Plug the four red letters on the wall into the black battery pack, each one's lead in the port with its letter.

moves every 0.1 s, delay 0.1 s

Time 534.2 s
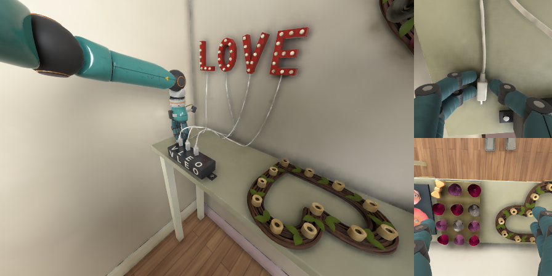C529 R582517253500600501422500562126t500425646i512574647m488574647e613467186 L471573381500600500562500422015t500517645i512484646m488485646e428495323 E539529

Li500504500m500504500
Li500504500m500499500
Lt500501500i500504500m500499500
L499502501t500499500i500499500m500501500
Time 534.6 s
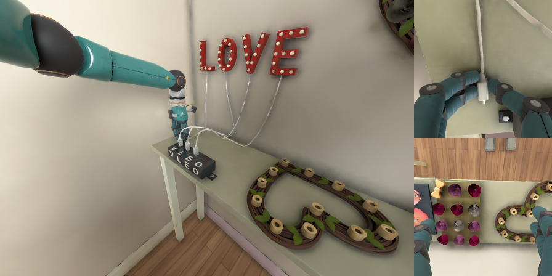C529 R582517253500600501422500562126t500425646i512574647m488574647e613467186 L472573381500600500562499422010t500514646i512488646m488486647e428495323 E539529

Lt500490496i500506497m500509497
Lt500480490i500512494m500515494
Lt500474486i500518491m500519491
hold
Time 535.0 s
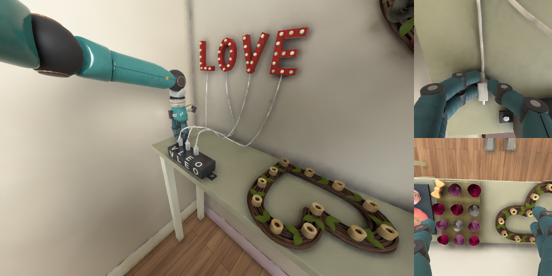C529 R582517253500600501422500562126t500425646i512574647m488574647e613467186 L471573381500600500562500422007t500512645i512489646m488488646e428495323 E539529

hold
L500495500t500477488
L499488500501499500500
L496480498503499497500
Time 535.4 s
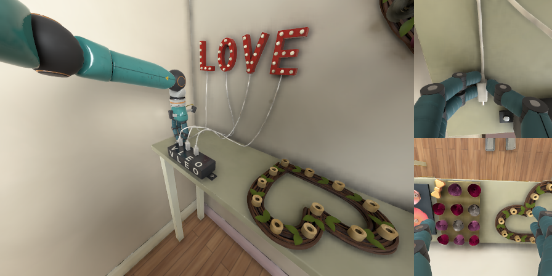C529 R582517253500600501422500562126t500425646i512574647m488574647e613467185 L471572381500600500562500422006t500511644i512490645m488488646e427494323 E539529

L492477494506499494500
L490475490510499491500
L490473487513499488500
L491473484513499487500
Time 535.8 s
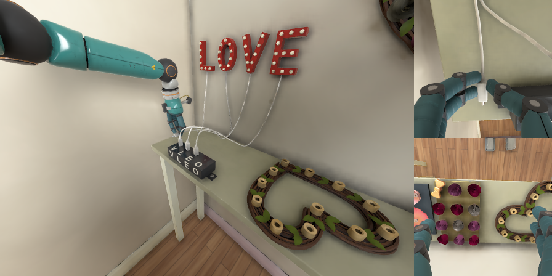C529 R582517253500600501422500562126t500425646i512574647m488574647e613467185 L468561378510599513564503423006t500511644i512490645m488488646e407486319 E539529

L494473480513499487500
L499475476514499487500
L503478474514499486500
L506482472513499486500
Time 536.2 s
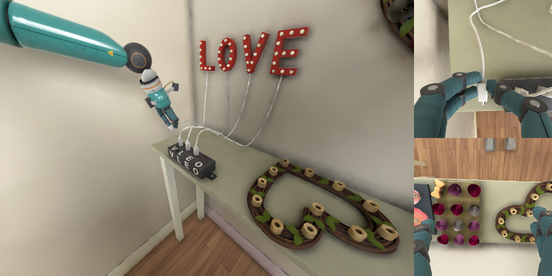C529 R582517253500600501422499562126t500425646i512574647m488574647e613467185 L467550370528590534566508425006t500511644i512490645m488488646e389473310 E539529

L509484470513499487500
L513488469513499487500
L516492469513499487500
L514495476511499489500
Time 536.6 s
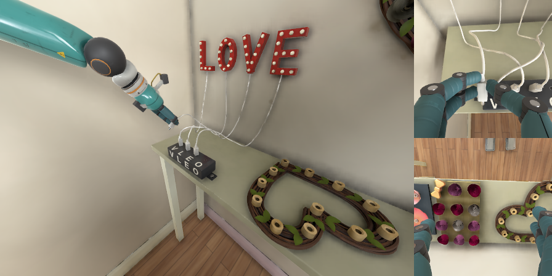C529 R582517253500600501422499562126t500425646i512574647m488574647e613467185 L472543357544574551568510428006t500511644i512490645m488488646e382469304 E539529

L513498483508500492500e491524492
L514500485507501493500e490545486
L513500486507500493500e486573471
L509500489507499494500e490587458
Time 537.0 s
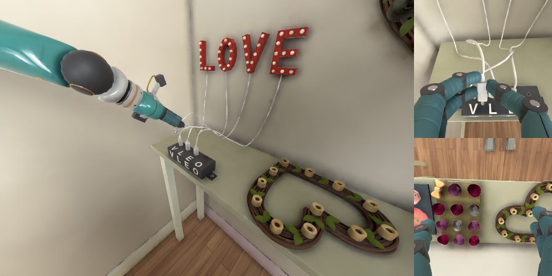C529 R582517253500600501422500562126t500425646i512574647m488574647e613467185 L478542349553561559569510429006t500511644i512490645m488488646e377489296 E539529

L507500491507499494500e502588450
L507501491506499495500e515586444
L508503491506499495500e528580439
L509503491506499495500e540572436
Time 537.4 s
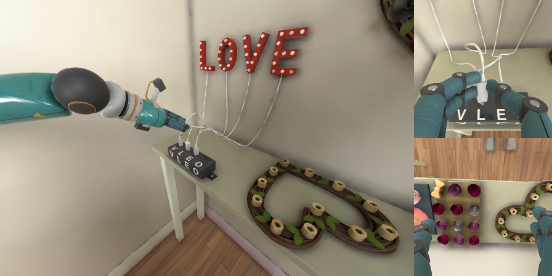C529 R582517253500600501422500562126t500425646i512574647m488574647e613467185 L482542345556551565571510431006t500511644i512490645m488488646e383525273 E539529

L509503490506499494500e550562433
L510507488507499494500e553548433
L511508489508499494500e547532442
L512507489508499493500e539519451
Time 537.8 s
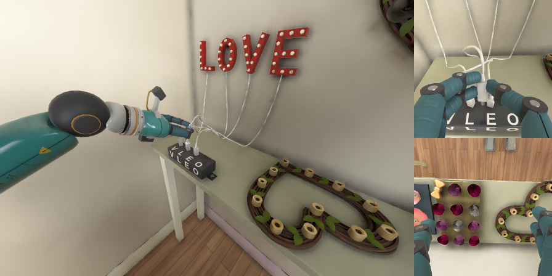C529 R582517253500600501422500562126t500425646i512574647m488574647e613467185 L486544340559539570573511433006t500511644i512490645m488488646e404547246 E539529

L514513488510499491500e532510453
L517516487513499488500e526504456
L516521488513499487500e517500468
L514522492512498488500
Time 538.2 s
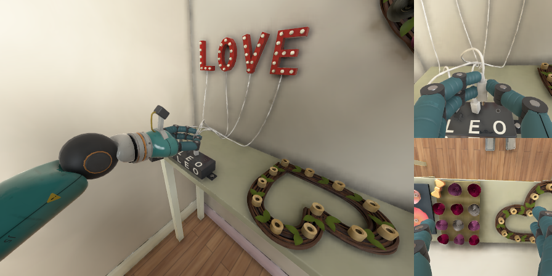C529 R582517253500600501422500562126t500425646i512574647m488574647e613467186 L492550335563519576575510435006t500511644i512490645m488488646e415549228 E539529

L511517496510498491500
L507515498507499494500
L504509500504500497500
L502504500502500498500
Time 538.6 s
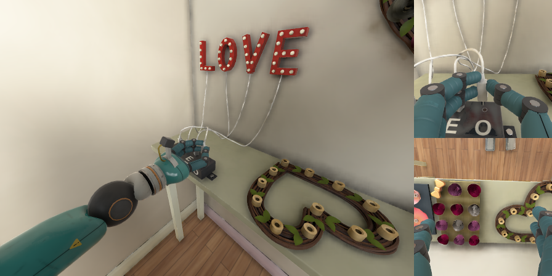C529 R582517253500600501422500562126t500425646i512574647m488574647e613467185 L497557334562501578578510438006t500511644i512490645m488488646e415549229 E539529

hold
hold
L500500500
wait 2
L501499501
hold
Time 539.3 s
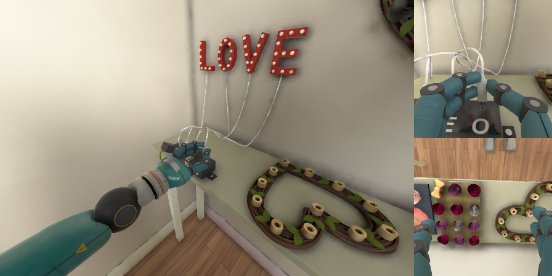C529 R582517253500600501422500562126t500425646i512574647m488574647e613467185 L497557334562500578578509438006t500511644i512490645m488488646e415549229 E539529

hold
hold
L500501500
L500503500501500500500
L500505501502500499500
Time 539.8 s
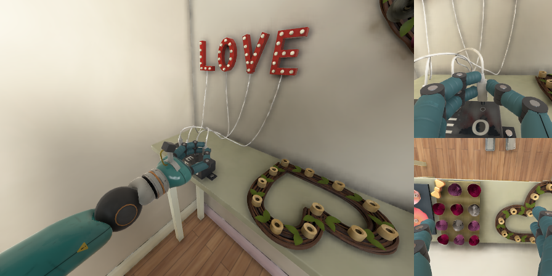C529 R582517253500600501422500562126t500425646i512574647m488574647e613467185 L497557334562499578578510438006t500511644i512490645m488488646e415549230 E539529

L500505501
L500505500e495499505
L500505500
L500505500
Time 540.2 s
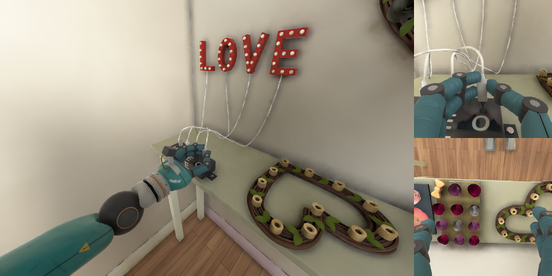C529 R582517253500600501422500562126t500425646i512574647m488574647e613467185 L497560334562497578578510438006t500511644i512490645m488488646e413549232 E539529

L499506499
L499507499
L499509499
L499509500
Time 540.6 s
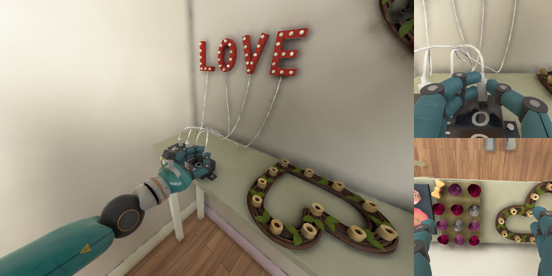C529 R582518253500600501422500562126t500425646i512574647m488574647e613468185 L497561334562496578578510438006t500511644i512490645m488488646e412549233 E539529

L499511500e495500505
L499512499e496500505
L499512500e496499504
L499513499e496499504
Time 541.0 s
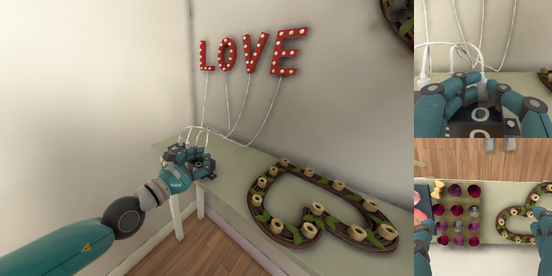C529 R582517253500600501422499562126t500425646i512574647m488574647e613467186 L497562334562495578578510438006t500511644i512490645m488488646e411549235 E539529

hold
L499513499
hold
hold
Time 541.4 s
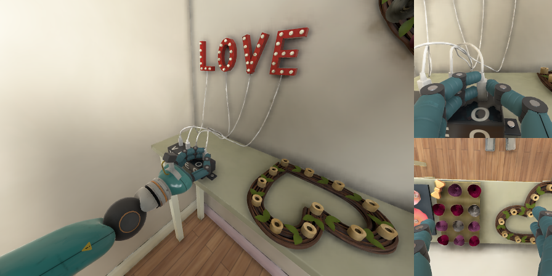C529 R582517253500600501422499562126t500425646i512574647m488574647e613468186 L497562334562495578578510439006t500511644i512490645m488488646e410549236 E539529

L499507499
L499501499
L500499500
L500499500
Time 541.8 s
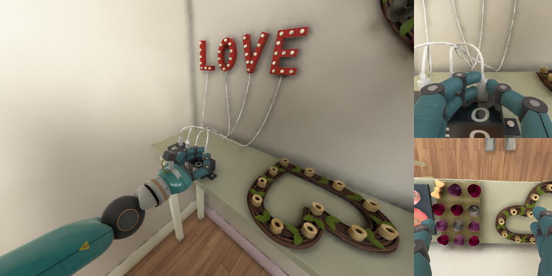C529 R582517253500600501422500562126t500425646i512574647m488574647e613467186 L497562334562497578578510438006t500511644i512490645m488488646e411549234 E539529

hold
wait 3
Lt500480490i500515494m500516493
Lt500492496i500504498m500506497
L500501499t500506500i500493501m500495500
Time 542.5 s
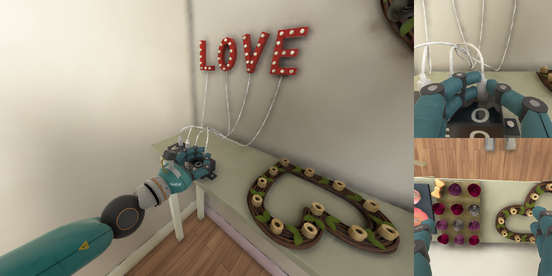C529 R582517253500600501422500562126t500425646i512574647m488574647e613467185 L497562334562498578578510438006t500512644i512489645m488487646e411549234 E539529

Lt500511501i500489501m500491500
Lt500513501i500488501m500490500
L499501500t500509501i500492501m500493501
L499501500t500503500i500497500m500497500
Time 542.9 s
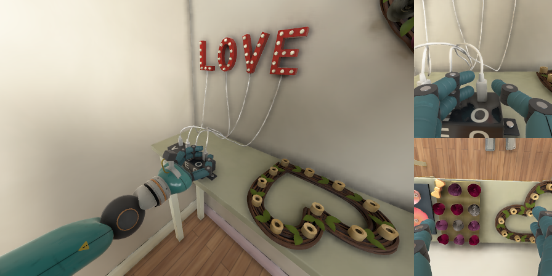C529 R582517253500600501422500562126t500425646i512574647m488574647e613467185 L497562334562497578578510438028t500523645i512478647m488478646e411549234 E539529

L497498497498500501500
L494494493497500502500t500499500m500501500
L489488485495500504500
L483483477493499506500
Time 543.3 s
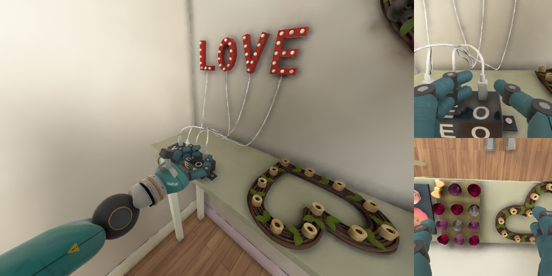C529 R582517253500600501422500562126t500425646i512574647m488574647e613467185 L494559330562503578578509438028t500523645i512478646m488478646e412548226 E539529

L480479473493499506500
L479478474493499506500
L482482479495499504500e501487470
L487488485496500503500e491490484
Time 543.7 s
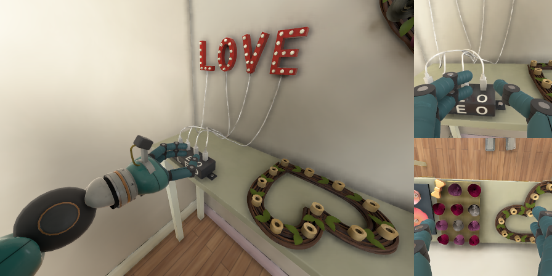C529 R582517253500600501422499562126t500425646i512574647m488574647e613467186 L486551320560516578578510438028t500523645i512478646m488478646e417542207 E539529

L493493491e492494493
Le497498498
hold
hold
